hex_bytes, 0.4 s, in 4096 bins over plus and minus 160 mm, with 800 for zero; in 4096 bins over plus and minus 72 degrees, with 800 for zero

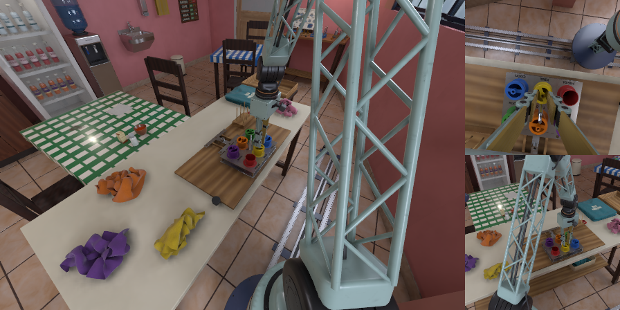R 135 566 676, 0 100 0, -56 0 -83, 26. Base. Head -22 44. Camera 700, 0 70 71, 100 0 0

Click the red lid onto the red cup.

7FE803526800800800D97800800800800800
